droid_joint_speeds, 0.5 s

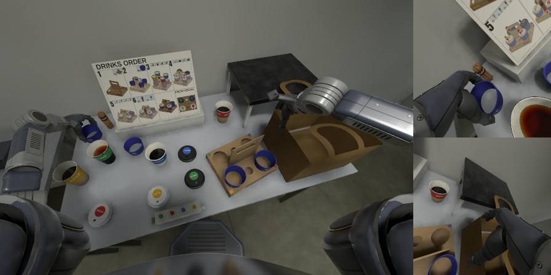R joints 66 91 -96 110 55 -65 65, 502 -279 261, 0 0 -100, 98 -21 0, 96, tips 15 -12 123, 23 106 124, 6 106 126, -10 40 66, -21 39 59. L joints 66 56 -56 46 65 -55 -37, 549 559 108, 0 0 -100, -100 1 0, 80, tips 15 2 124, 24 -93 126, 6 -93 126, -10 -40 58, -21 -40 53. Torso joints 671. Base. Head 0 56. Camera 105 1 720, 56 0 -83, 0 -100 0

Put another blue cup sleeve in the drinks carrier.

[0.00, 0.00, 0.00, 0.00, 0.00, 0.00, 0.00, 0.00, 0.000, 0.000, 0.000, 0.000, 0.000, 0.000, 0.000, 0.000, 0.000, 0.000, 0.000, 0.000, 0.000, 0.000, 0.000, 0.23, 0.10, -0.08, 0.75, -0.07, -0.44, 0.47, 0.32, 0.000, 0.000, 0.000, 0.000, 0.000, 0.000, 0.000, 0.000, 0.000, 0.000, -0.002, -0.002, -0.001, -0.003, -0.004, 0.001, 0.000, 0.000, 0.000, 0.00, 0.00]
